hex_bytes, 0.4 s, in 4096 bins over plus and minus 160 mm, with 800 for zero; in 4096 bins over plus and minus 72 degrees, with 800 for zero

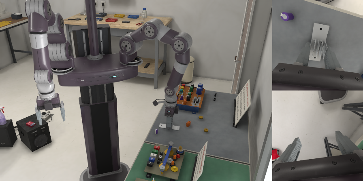R -401 693 1012, 0 100 0, 97 0 26, 94. L 184 903 1271, 0 100 0, 27 0 96, 39. Base. Camera 938, -1 47 88, 100 1 0

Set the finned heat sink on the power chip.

8008008008008008000008097FC731800800800FF9800800800
